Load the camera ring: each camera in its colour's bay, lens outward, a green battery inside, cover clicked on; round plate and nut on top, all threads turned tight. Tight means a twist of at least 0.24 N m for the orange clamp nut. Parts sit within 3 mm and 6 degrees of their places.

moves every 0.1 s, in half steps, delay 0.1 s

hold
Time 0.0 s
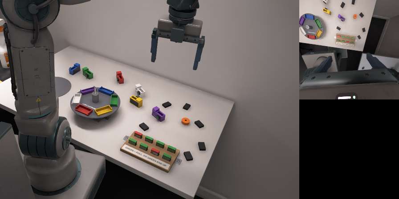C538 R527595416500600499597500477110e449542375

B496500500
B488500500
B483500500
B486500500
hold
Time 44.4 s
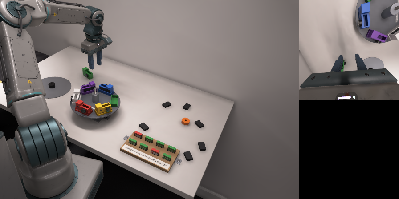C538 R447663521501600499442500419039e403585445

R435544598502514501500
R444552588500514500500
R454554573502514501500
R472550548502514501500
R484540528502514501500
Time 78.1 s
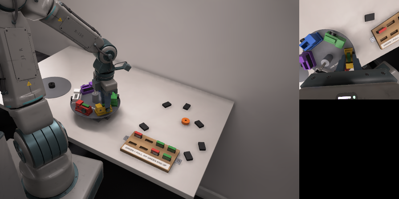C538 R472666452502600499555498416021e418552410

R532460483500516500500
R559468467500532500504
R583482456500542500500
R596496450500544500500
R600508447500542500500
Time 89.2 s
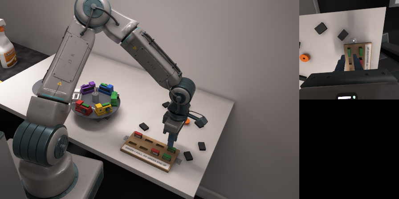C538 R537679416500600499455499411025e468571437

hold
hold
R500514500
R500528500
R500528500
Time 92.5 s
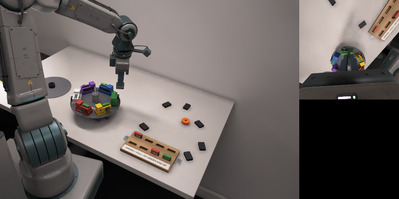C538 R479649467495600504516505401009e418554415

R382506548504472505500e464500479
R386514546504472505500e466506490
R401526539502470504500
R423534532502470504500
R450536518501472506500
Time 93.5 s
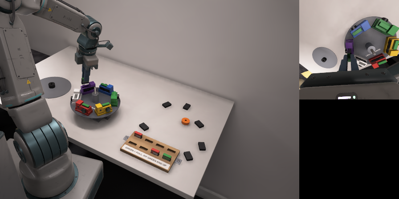C538 R447658481487599504554510416009e411557416

R500500500
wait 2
R501508498497500498500
R501516498495500497500
R500518500495500497500
R502512501
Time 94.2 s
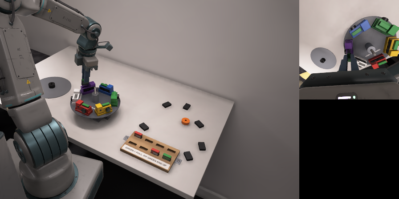C538 R447660481489599501554507416009e410558418

R504508500499500497500
R506508499499500494500
R498510499495500485500
R494514501493500477500
R494512501494500480500
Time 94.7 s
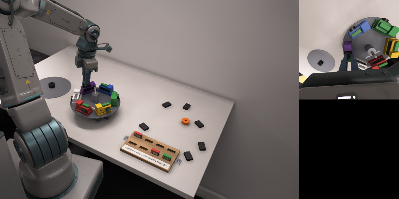C538 R447663481498600498554499416009e405561419

hold
hold
hold
hold
R500512500e491508506
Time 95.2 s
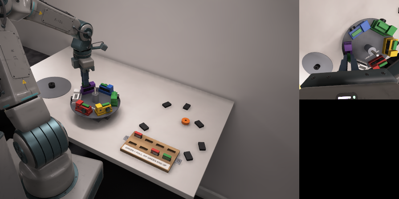C538 R447663481502600497554496416009e403562419

R500520500
R500528500
R500530500
R500528500
R500528500
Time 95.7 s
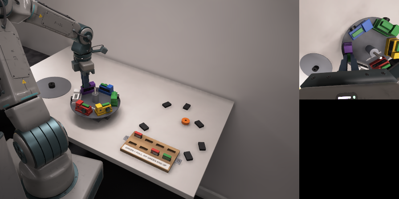C538 R447667481502600497554496416009e402564422

R500530500
hold
R500520500
R500510500
R500504500
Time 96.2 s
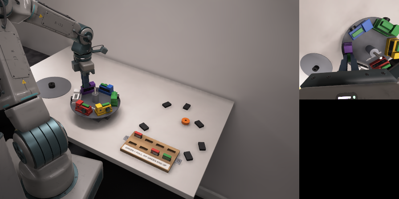C538 R447667481502600497554496416009e402564421

R500500500500500500512
hold
hold
hold
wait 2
R501482498
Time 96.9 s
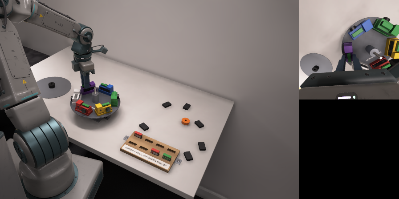C538 R447667481502600497554496416021e402564421

R502462497
R511438490500510500500e503480469
R523426479500520500504e505478463
R550432458500526500500
R573450437500528500500
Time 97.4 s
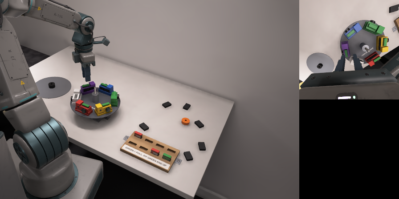C538 R451653477502600497544497410025e404558413

R592480423500528500500
R595504421500526500500
R597522419500526500500e536488504
R597530422500528500500
R595534421500528500500
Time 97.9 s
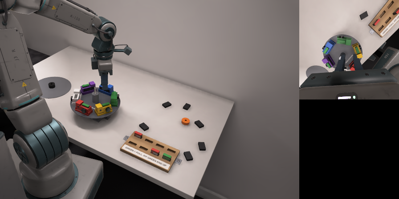C538 R475653457501600498522498402025e414553410

R595534421500526500500
R595532421501526498500
R595532421499528497500
R595532421499528497500
R595532421500526500500e574512540
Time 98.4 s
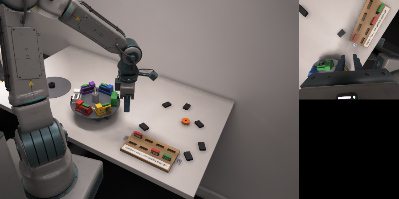C538 R498662436501600498498498400025e429552416

R595532421500526500500e580516542
R595532421501526498500e588520540
R597534422501528498500
R594538423501528498500
R585542431500528500500
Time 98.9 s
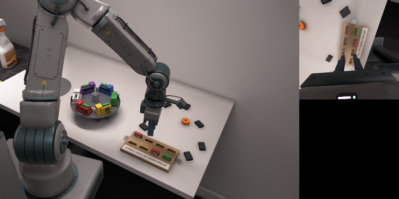C538 R524671414500600499472499404025e453557425

R571542441501526498500
R549540460501526498500
R529536476501526498500
R511522490
R502508497500506500500
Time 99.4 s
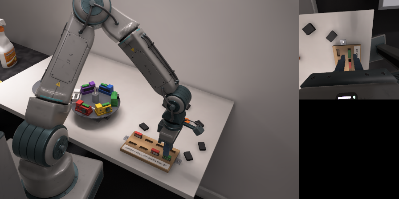C538 R533680406500600499455499411025e469564429

hold
hold
hold
R500514500
R500528500
R501528498498502499500
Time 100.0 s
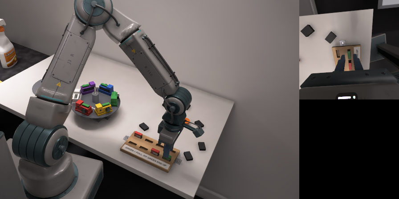C538 R532682406500600499455499411025e470566430

R501516498
R497506501500500500500
Re500504504
R500500500
R500500500500500500475
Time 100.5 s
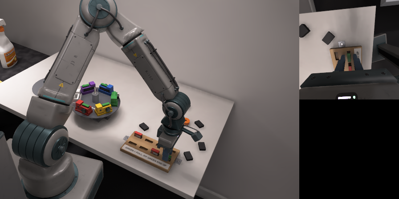C538 R532684406500600499455499411025e471567431

hold
hold
hold
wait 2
R500482500
R499462502
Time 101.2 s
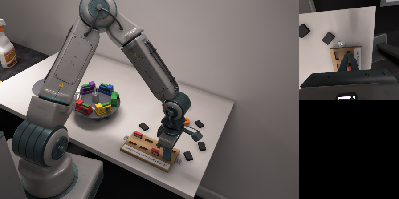C538 R532684406500600498455499411009e470567431

R487440506
R470428517500496500500
R440426535502476501500e407450464
R412432553502454501500
R395446564503438502500
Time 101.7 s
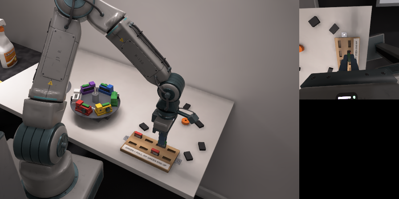C538 R519665415500600500474500403009e451556423

R389456567505432503500
R389464567504428505500e425458405
R384468566501426506500e457460385
R383472568501428506500e505460361
R383476568503428507500e561466352
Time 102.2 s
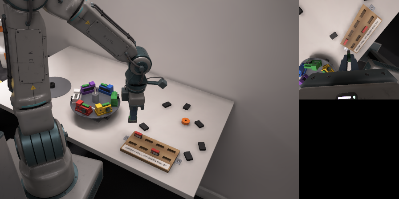C538 R494657431497600501530502405009e437544395

R385480569503428507500e570482393
R386482572501426506500
R383484572501428506500
R379488570501428506500
R380494568501428506500
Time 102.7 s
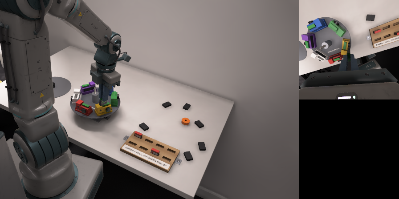C538 R462653450492600498584506446009e440542386

R384502566500426507500
R397510560498428506500
R419516548498430506500
R447520530500444504500
R469522518500462504500
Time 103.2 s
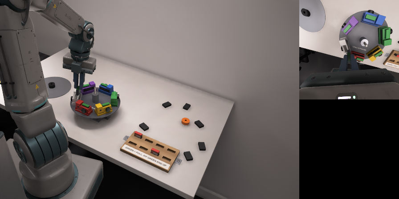C538 R442656462491599491600509497009e426546399

R487516509499482502500
R498510503
R500504500
hold
R500500500
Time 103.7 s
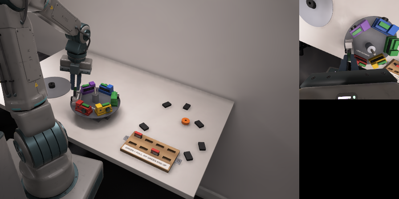C538 R441658463491599490599510505009e424547402

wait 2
R501500503506500499500
R501502506510500499500
R501508506
R502516501
R500518500
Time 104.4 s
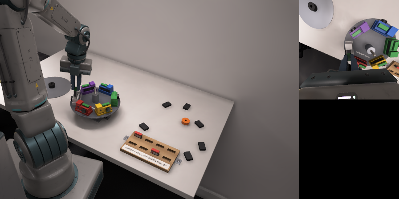C538 R441660464491599494599509505009e424547402

R500512500
R501512503503500499500
R502514504503500495500
R499520502510500488500
R498526499517500480500
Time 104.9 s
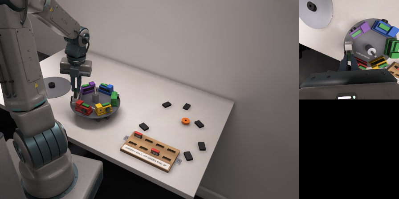C538 R441661464494600498600506506009e424546400

R498526499514500485500
hold
hold
hold
R502504508490500508500
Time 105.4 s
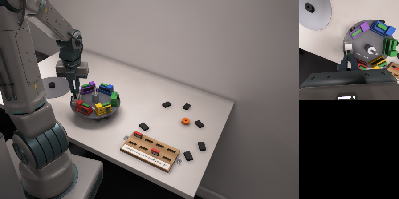C538 R440662463500600504600500506009e425545396

R504492509481500519500
R503490507483500515500
R501492503496500507500
hold
R500498500
